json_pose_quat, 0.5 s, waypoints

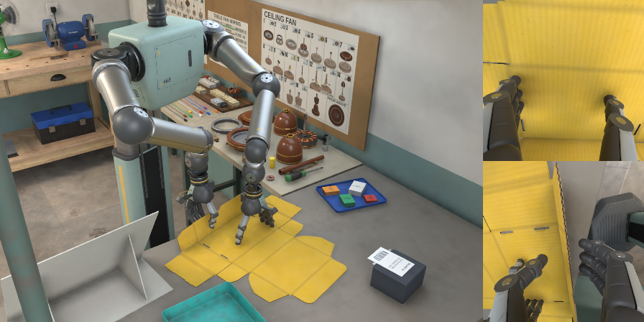R 381 -167 862, 11 -2 -99, -99 12 -11, 50, tips 0 -35 145, 23 32 147, 0 33 146, -23 33 146. L 511 -63 817, 1 0 -100, -10 -100 0, 126, tips 0 76 145, 23 -74 147, 0 -74 146, -23 -74 146. Base. Camera 1297 -1147 1834, -53 69 -48, 79 61 0
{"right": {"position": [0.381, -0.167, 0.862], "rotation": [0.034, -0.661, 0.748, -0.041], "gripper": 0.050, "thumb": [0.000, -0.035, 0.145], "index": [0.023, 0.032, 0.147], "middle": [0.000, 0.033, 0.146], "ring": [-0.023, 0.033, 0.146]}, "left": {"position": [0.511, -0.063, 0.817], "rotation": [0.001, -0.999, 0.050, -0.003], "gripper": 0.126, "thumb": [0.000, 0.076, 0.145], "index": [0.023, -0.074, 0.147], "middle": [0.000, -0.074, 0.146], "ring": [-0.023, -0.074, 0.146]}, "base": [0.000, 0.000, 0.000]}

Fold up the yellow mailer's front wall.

{"right": {"position": [0.389, -0.115, 0.860], "rotation": [0.019, -0.679, 0.734, -0.021], "gripper": 0.038, "thumb": [0.000, -0.028, 0.145], "index": [0.023, 0.024, 0.147], "middle": [0.000, 0.026, 0.147], "ring": [-0.023, 0.025, 0.147]}, "left": {"position": [0.536, -0.021, 0.906], "rotation": [-0.087, -0.996, -0.007, -0.003], "thumb": [0.000, 0.075, 0.145], "index": [0.023, -0.073, 0.147], "middle": [0.000, -0.073, 0.147], "ring": [-0.023, -0.073, 0.147]}}
